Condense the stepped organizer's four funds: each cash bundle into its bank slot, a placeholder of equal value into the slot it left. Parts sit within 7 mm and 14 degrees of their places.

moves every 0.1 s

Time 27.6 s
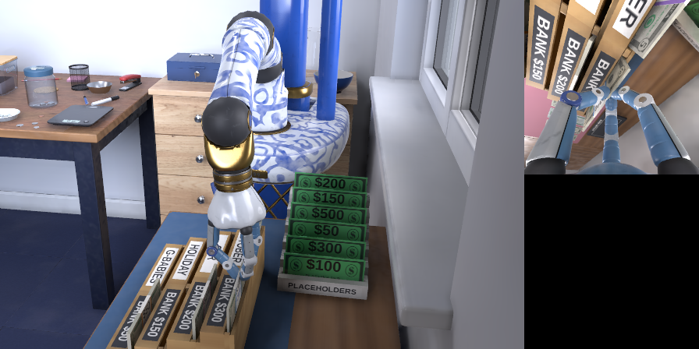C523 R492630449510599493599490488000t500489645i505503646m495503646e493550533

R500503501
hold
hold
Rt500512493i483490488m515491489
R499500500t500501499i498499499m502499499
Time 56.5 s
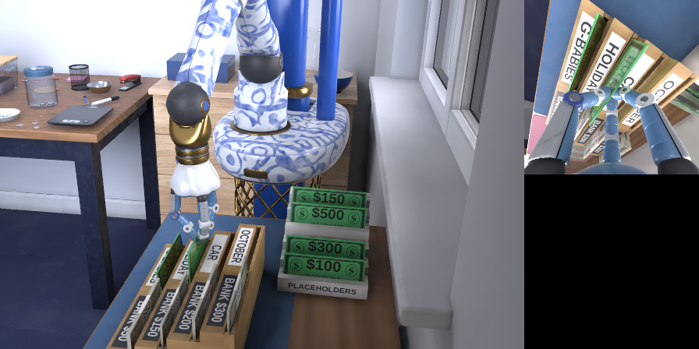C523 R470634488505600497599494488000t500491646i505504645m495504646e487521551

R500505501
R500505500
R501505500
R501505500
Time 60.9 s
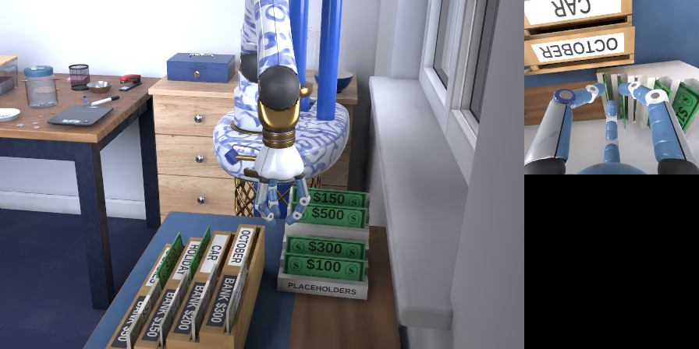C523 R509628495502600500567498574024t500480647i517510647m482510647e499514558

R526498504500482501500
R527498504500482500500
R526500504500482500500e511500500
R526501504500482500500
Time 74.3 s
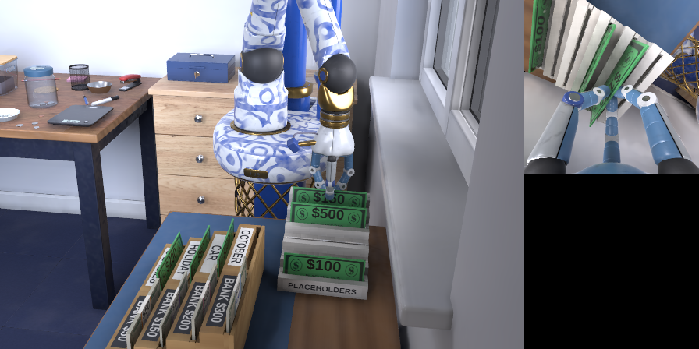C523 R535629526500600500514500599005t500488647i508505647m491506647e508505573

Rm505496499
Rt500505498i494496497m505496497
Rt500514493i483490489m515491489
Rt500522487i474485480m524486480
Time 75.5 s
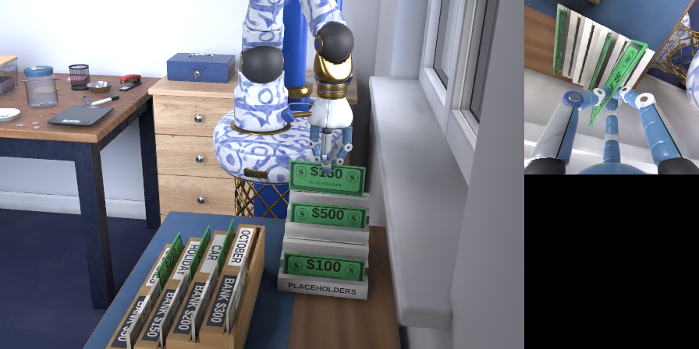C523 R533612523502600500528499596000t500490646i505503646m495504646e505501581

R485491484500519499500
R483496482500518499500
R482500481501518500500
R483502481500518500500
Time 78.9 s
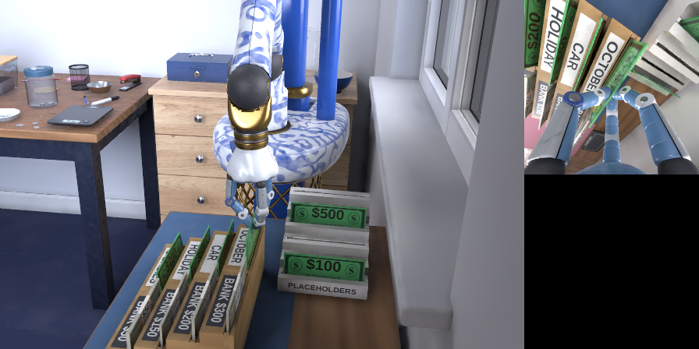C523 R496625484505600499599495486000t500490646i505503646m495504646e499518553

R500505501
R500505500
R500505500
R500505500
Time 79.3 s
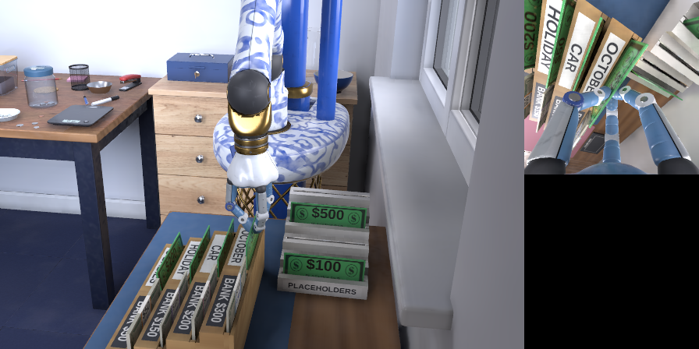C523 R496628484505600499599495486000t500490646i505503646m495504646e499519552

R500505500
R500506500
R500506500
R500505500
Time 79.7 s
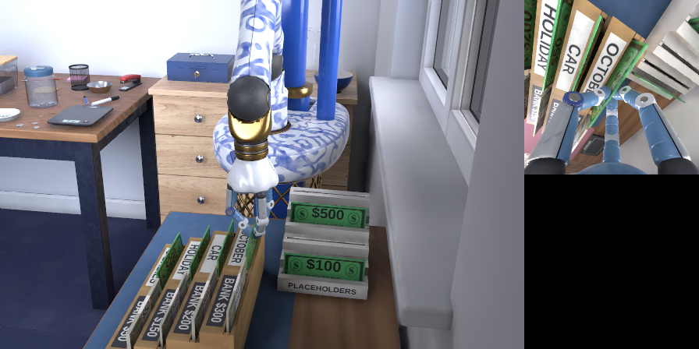C523 R496630484505600499599495486000t500490646i505503646m495504646e499520551

R500504500
R500503500
hold
hold
R499500500
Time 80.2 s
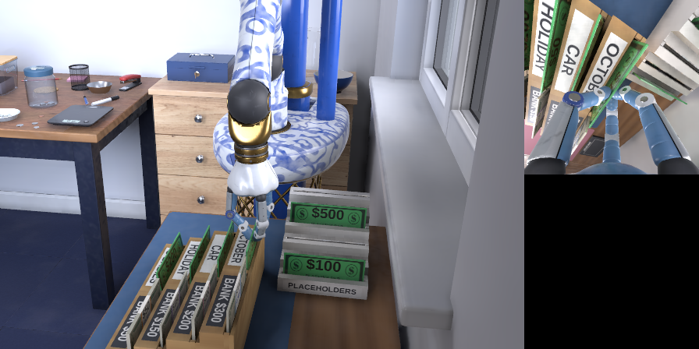C523 R496632484505600499599495486000t500490646i505503646m495504646e499521551

hold
R500500500
Rt500517490i479488484m520488484
R500499500t500506497i492496495m507496495
Rt500499500i501500500m499500500
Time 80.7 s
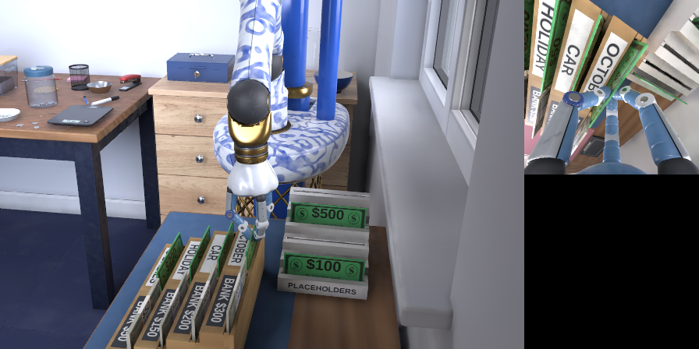C523 R496632484505600499599495486000t500490646i505504646m494504646e499521551

R500499500t500499500i501500500m499500500
Rt500499500i501500500m499500500
Rt500498499i502501499m499501499
Rt500495499i506503499m494503499
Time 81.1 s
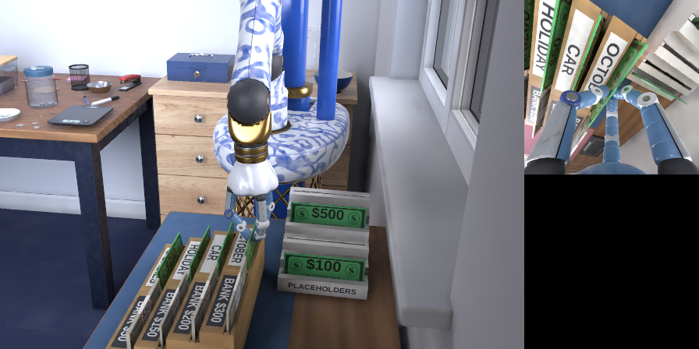C523 R496631484505600499599495486004t500487647i508505646m493505646e499521551

Rt500490499i510505500m491505500
R500497500t500493501m491505501
R500491500t500497501m494503501
R500483501t500498501i505503501m495503501
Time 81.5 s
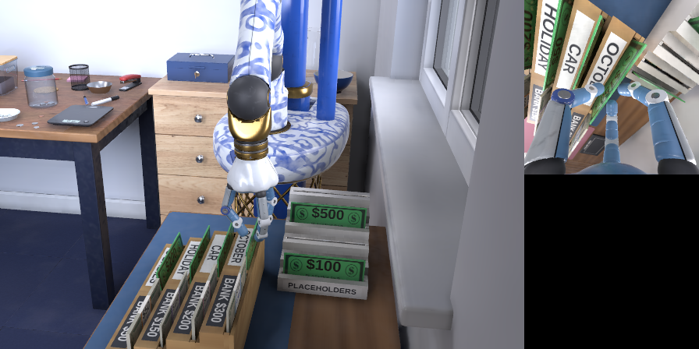C523 R496629484505600498599495485024t500479647i517510646m483510646e499520551

R500472502t500492500i508505500m491504500
R500465507t500487500i512507500m488507500
R500461517t500484500i515508500m485508500
R501462526t500483500i516509500m484509500
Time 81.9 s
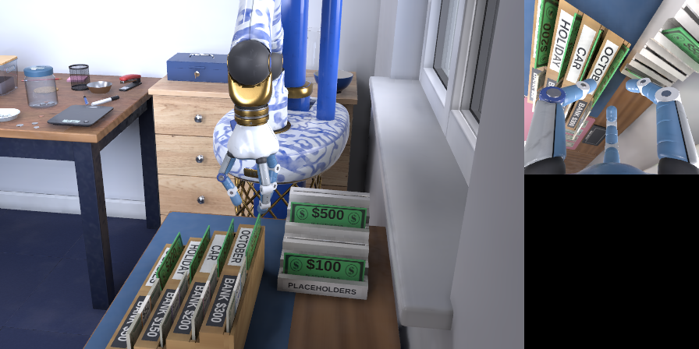C523 R496614489505600498599495486055t500464647i530518646m470518647e499512560

R501469532t500482500i517509500m484509500
R501478531t500482500i516510500m483510500
R501485524t500482500i516510500m483510500
R501491515t500483500i516509500m484510500
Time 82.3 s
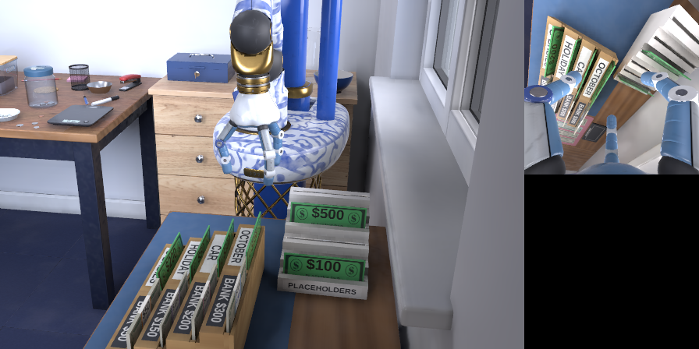C523 R497605500505600498599495485095t500444647i547528647m452528647e499504573

R500496507t500484500i516509500m484509500
R500499502t500485500i516509500m484509500
Rt500487500i513508499m487507499
Rt500493500
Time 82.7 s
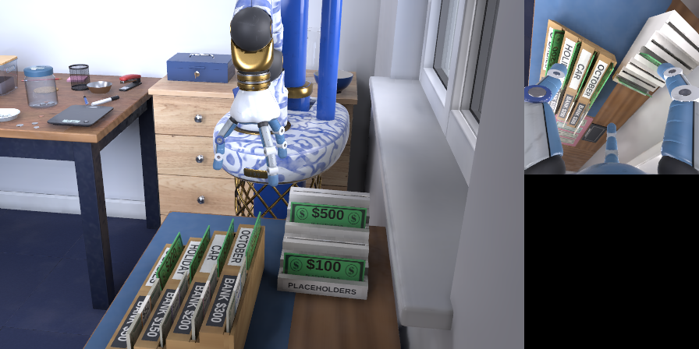C523 R497604502505600498599495486139t500423647i568539647m432539647e499503575

Rt500494500
Rt500496499
Rt500498499
hold
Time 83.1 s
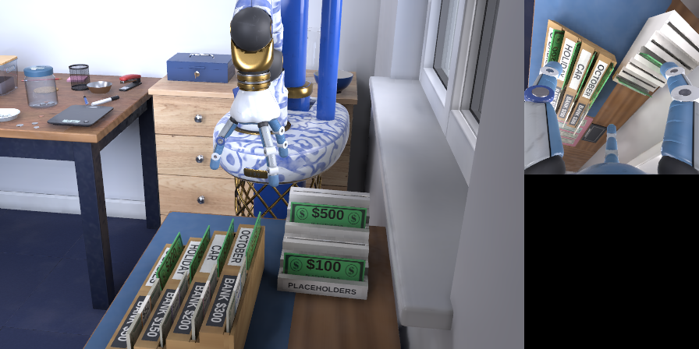C523 R497604502505600499599495486142t500418646i570541646m430541646e499503574

hold
hold
hold
hold
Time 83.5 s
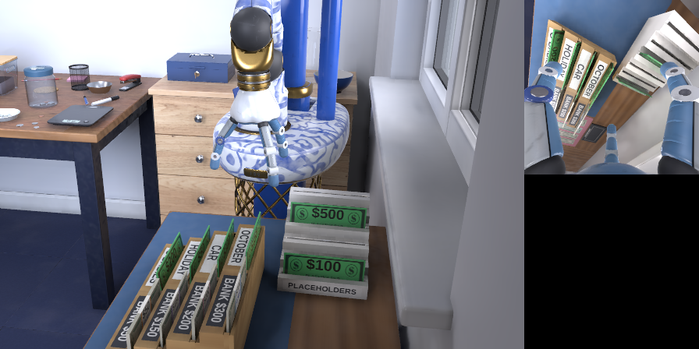C523 R497604502505600499599495486142t500418646i570541646m430541646e499503574

hold
hold
hold
hold
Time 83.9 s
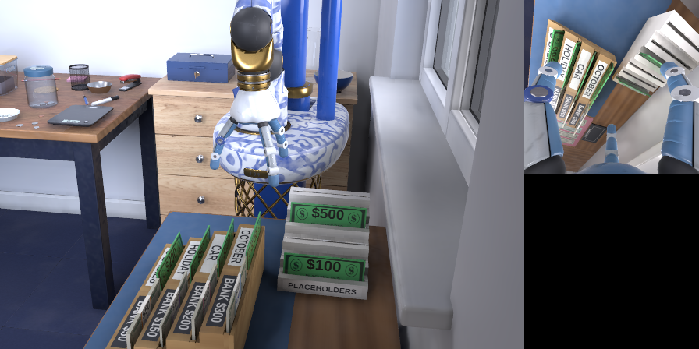C523 R497604502505600499599495486142t500418646i570541646m430541646e499503574

done
